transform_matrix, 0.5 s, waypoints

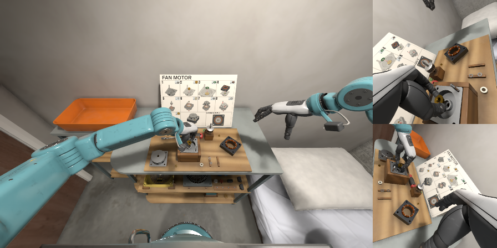R 457 -323 218, 0 0 -100, 76 65 0, 96, tips 15 -12 123, 21 106 124, 4 106 125. L 468 -13 107, -1 0 -100, -71 70 1, 8, tips 15 -31 125, 15 -62 125, 7 -45 63. Base. Head 0 47. Camera 143 0 575, 68 0 -73, 0 -100 0
right matrix: -0.646 0.764 -0.001 0.457 0.764 0.646 -0.003 -0.323 -0.001 -0.003 -1.000 0.218; gripper: 0.096; thumb: 0.015 -0.012 0.123; index: 0.021 0.106 0.124; middle: 0.004 0.106 0.125
left matrix: -0.701 -0.713 -0.007 0.468 -0.713 0.701 0.002 -0.013 0.004 0.006 -1.000 0.107; gripper: 0.008; thumb: 0.015 -0.031 0.125; index: 0.015 -0.062 0.125; middle: 0.007 -0.045 0.063
base: 0.000 0.000 0.000
head: 0.000 0.823

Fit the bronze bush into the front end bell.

right matrix: -0.646 0.763 -0.004 0.457 0.763 0.646 -0.004 -0.324 0.000 -0.005 -1.000 0.218
left matrix: -0.702 -0.712 -0.005 0.467 -0.712 0.702 -0.001 -0.014 0.004 0.003 -1.000 0.093; gripper: 0.000; thumb: 0.016 -0.040 0.122; index: 0.016 -0.053 0.123
head: 0.002 0.824
